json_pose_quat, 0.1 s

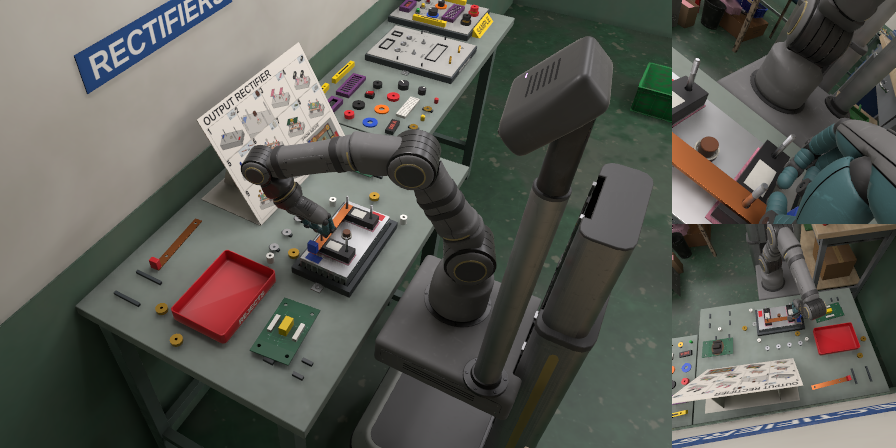R 376 74 108, 1 -20 -98, -100 -1 -1, 0, tips 14 30 91, 16 48 92, 5 36 62. Base. Camera -97 837 1032, 35 -62 -71, -87 -49 0
{"arm": {"position": [0.376, 0.074, 0.108], "rotation": [0.064, 0.705, -0.702, 0.074], "gripper": 0.000, "thumb": [0.014, 0.030, 0.091], "index": [0.016, 0.048, 0.092], "middle": [0.005, 0.036, 0.062]}, "base": [0.000, 0.000, 0.000]}

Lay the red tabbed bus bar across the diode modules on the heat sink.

{"arm": {"gripper": 0.018, "thumb": [0.013, 0.018, 0.091], "index": [0.014, 0.061, 0.092]}}
